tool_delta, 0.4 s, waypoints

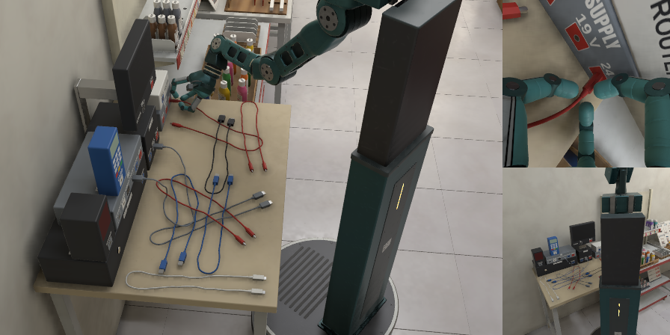R -232 1195 1578, -74 67 6, -26 -36 90, 21, tips 0 -19 137, 16 9 136, -16 9 137. Base. Camera 1220, 1 69 72, 100 -1 0

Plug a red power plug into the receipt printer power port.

R501500480500500500499t500500500i500500500m501500500
